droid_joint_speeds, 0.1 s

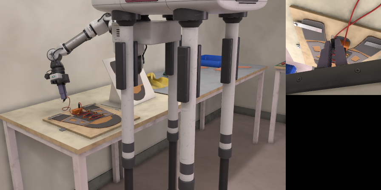R joints 39 121 -117 106 -42 69 15, 649 69 95, -36 10 -93, 39 -89 -24, 9. Torso joints 624. Base. Camera -620 930 516, 62 -73 -27, -77 -64 -2

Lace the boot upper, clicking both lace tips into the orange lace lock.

[-0.03, -0.23, 0.04, -0.11, 0.04, 0.42, 0.52, 1.00, 0.000, 0.000, 0.000, 0.00]
